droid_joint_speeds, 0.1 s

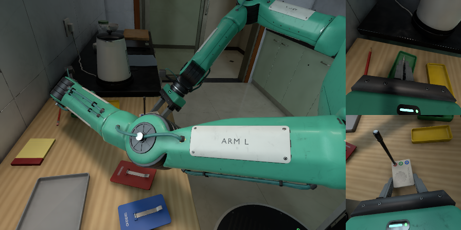R joints 100 21 -126 103 -128 25 59, 621 22 822, 40 50 -77, 78 -62 0, 54. L joints 67 8 -45 29 82 -51 127, 909 101 820, 48 -59 -65, -78 -62 -1, 4. Torso joints 570. Camera 293 541 1255, 36 -74 -57, -87 -48 7

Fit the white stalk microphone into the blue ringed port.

[0.00, 0.00, 0.00, 0.00, 0.00, 0.00, 0.00, 0.60, -0.01, 0.09, -0.04, 0.24, -0.06, -0.07, 0.03, 1.00, 0.001]
